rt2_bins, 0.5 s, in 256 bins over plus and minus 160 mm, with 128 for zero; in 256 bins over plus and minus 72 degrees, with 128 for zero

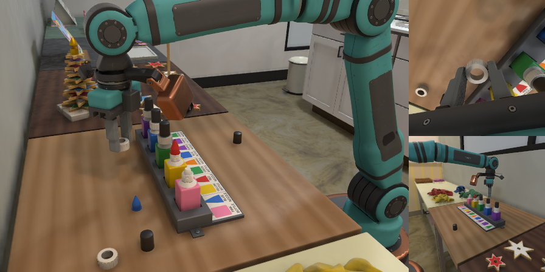R 806 168 123, 0 0 -100, -48 -88 0, 32. Base. Camera 717 821 454, -11 -89 -44, -99 12 2

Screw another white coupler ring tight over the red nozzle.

0 63 139 157 128 128 165 203 128 128 128
